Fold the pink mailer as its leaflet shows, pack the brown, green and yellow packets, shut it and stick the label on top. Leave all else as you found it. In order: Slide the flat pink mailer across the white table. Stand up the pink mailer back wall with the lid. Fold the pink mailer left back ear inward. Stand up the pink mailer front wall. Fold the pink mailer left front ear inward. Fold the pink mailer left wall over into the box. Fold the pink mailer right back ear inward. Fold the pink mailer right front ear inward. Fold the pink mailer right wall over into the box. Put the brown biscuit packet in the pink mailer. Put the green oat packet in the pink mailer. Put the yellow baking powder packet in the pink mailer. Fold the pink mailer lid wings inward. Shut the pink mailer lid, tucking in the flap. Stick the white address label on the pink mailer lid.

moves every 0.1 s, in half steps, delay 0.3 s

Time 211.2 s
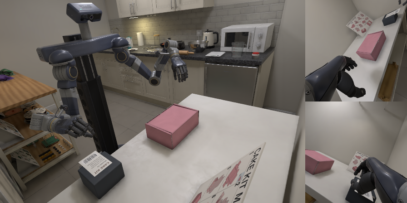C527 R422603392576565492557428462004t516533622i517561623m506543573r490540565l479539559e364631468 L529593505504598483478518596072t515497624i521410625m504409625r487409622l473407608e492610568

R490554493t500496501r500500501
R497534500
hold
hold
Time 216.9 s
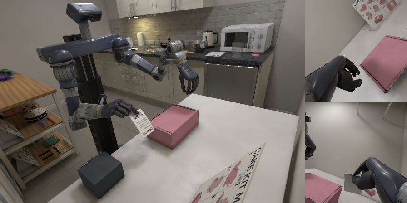C527 R472591409586550491543418462000t515542623i516555625m507544568r490542560l479541554e371631467 L534594456497600502447497584012t516469625i521443626m504442625r487444622l472441609e500589536

R569496553 L504500459504492501500t500494500m500504500
R569496553 L502500458504492501500t500494500
R570494554 L504498459504492501500t501495498i500503498m500502499
R563496550 L504498462503492500500t501486495i499508497m500504498
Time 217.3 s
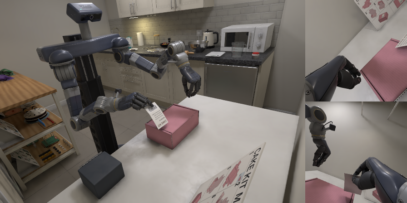C527 R488590420586550490543418462000t515542623i516555625m507544568r490542560l479541554e375630466 L535594446495600505441493580000t515463625i521449626m504448626r487449622l472446609e499583528

R537496531 L500500477501494501500t502481492i499511495m500505497
R510498510 L497498494500498500500t502488496i499508497m500503499
R499498501 Lt501498499i500503499m501500500
Lt501499499m501500500
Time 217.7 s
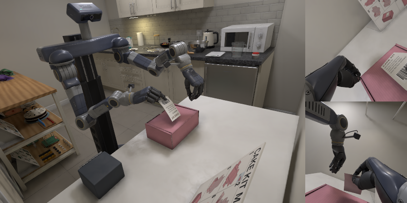C527 R503590431586550490543418462000t515542623i516555625m507544568r490542560l479541554e384629466 L536594438493599508437489577000t515458624i521449626m504451625r487449622l472447609e496574519

Li500503499
hold
hold
L499500504
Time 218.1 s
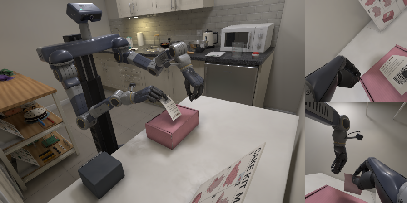C527 R503589431586549490542418462000t515542623i516555625m507544568r490542560l479541554e386629466 L536594437493599508436490576000t515459624i521449626m504450625r487449622l472447609e496574519

hold
hold
L499498501
hold
Re497498489
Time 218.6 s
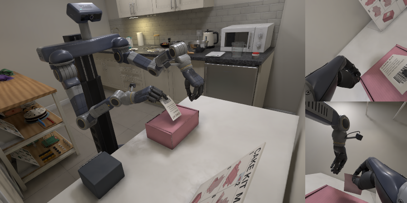C527 R503589431586549490542418462000t515542623i516555625m507544568r490542560l479541554e386629466 L536594438493599508436490576000t515459624i521449626m504451625r487449622l472447609e496574519

Re490494473
Re487492465
Re487490462
Re487488459
Re487486459
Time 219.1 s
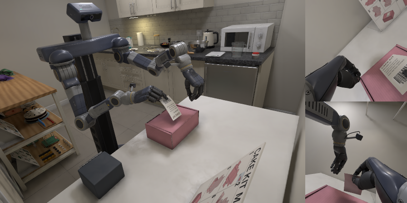C527 R503589431586549490542418462000t515542623i516555625m507544568r490542560l479541554e384628464 L536594438493599508436490576000t515459624i521449626m504451625r487449622l472447609e496574519

Re487484459
Re488482458
Re488480455
Re488478455
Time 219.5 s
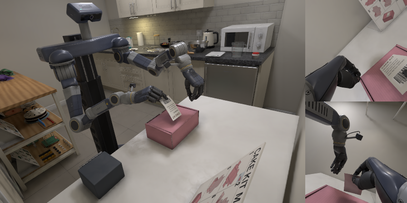C527 R503589431586549490542418462000t515542623i516555625m507544568r490542560l479541554e381626456 L536594438493599508436490576000t515459624i521449626m504451625r487449622l472447609e496574519

Re488474455
Re491476461
hold
hold
